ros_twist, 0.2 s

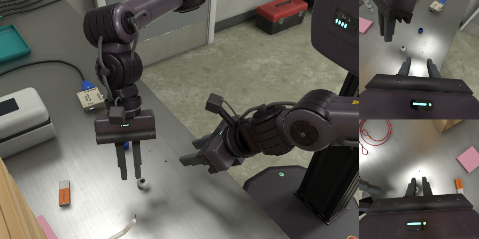R 651 -76 96, 21 41 -89, 90 -43 1, 16. L 521 -46 102, 31 -64 -70, -90 -43 0, 42. Camera 797 323 653, -39 -59 -70, -83 55 0

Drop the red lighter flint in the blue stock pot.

right_twist: {linear: {x: 0.066, y: 0.128, z: -0.095}, angular: {x: -0.10, y: 0.07, z: 0.33}}
right_gripper: {position: 0.016}
left_twist: {linear: {x: 0.000, y: 0.003, z: 0.000}, angular: {x: 0.00, y: 0.00, z: 0.00}}
left_gripper: {position: 0.042}
